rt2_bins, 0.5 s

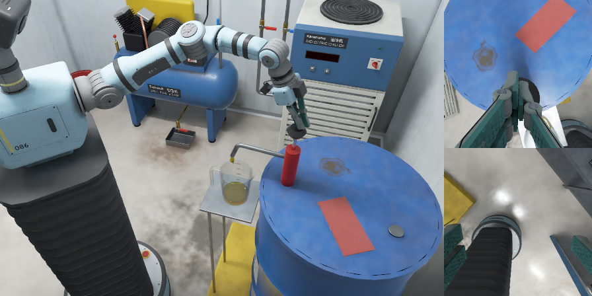R 553 -212 1126, 0 0 -100, 0 -100 0, 120. L 357 688 1273, 30 30 -91, 50 -86 -12, 0. Camera 952 134 1943, -64 32 -70, 46 89 -1

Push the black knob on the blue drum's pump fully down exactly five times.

0 128 128 128 128 128 128 0 128 128 95 128 128 128 255
